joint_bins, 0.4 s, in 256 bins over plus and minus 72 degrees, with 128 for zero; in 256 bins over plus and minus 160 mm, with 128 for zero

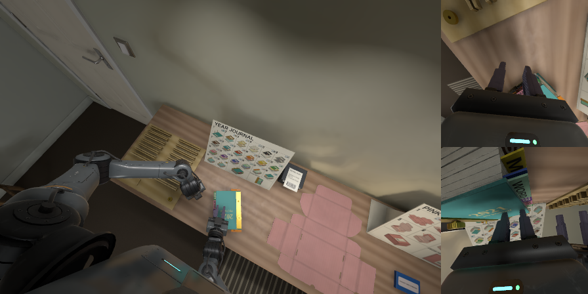R joints -21 8 -64 78 46 -5 10, 225 36 80, 78 25 -58, -30 95 0, 24. L joints 17 42 -68 103 -58 -53 6, 239 182 93, 0 0 -100, 88 -47 0, 38. Torso joints 755. Base. Head 29 68. Camera 210 27 983, 33 18 -93, 48 -88 0

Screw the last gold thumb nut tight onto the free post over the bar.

128 128 128 128 128 128 128 64 106 154 128 136 168 137 135 102 128 128 128 128 128 128
